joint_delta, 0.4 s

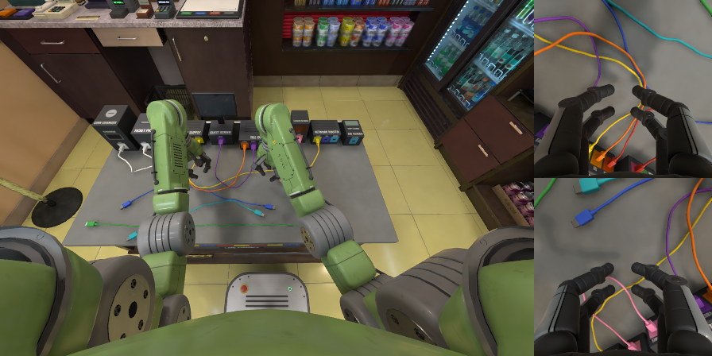R joints -23 -2 70 46 117 152 88, 500 -13 71, -1 1 -100, 62 78 0, 24, tips 19 -20 147, 18 20 146, -18 20 147, -18 -20 147. L joints 9 -11 81 43 119 151 60, 509 261 74, -1 -2 -100, -65 76 -1, 24, tips 18 20 146, 18 -20 146, -18 -20 147, -18 20 147. Torso joints 653. Base. Head 0 58. Camera 102 1 673, 53 0 -85, 0 -100 0

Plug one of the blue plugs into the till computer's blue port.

R476440515563463547659501t500500500i500499500m500500500r500500500 L566473502536478525592501t500500500i500500500m500500500r500500500 T502 B500500500 E499500
